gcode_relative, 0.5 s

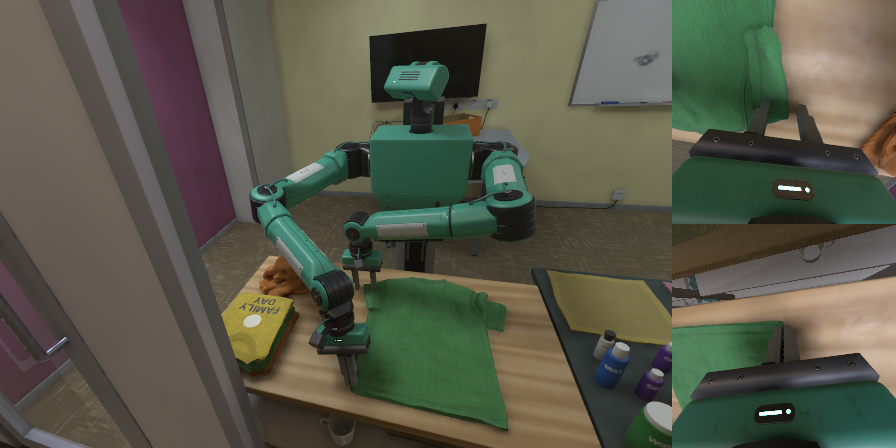R 757 -96 823, 30 22 -93, 7 -98 -21, 3. L 437 -127 819, 0 7 -100, -1 -100 -7, 40. Base. Camera 1184 41 1458, -83 -28 -48, -28 96 -7

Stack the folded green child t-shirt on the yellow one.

T1 G91 G1 X0.0 Y0.0 Z0.0 A0.0 B0.0 C0.0 S4.8
T2 G91 G1 X-0.3 Y0.4 Z-4.6
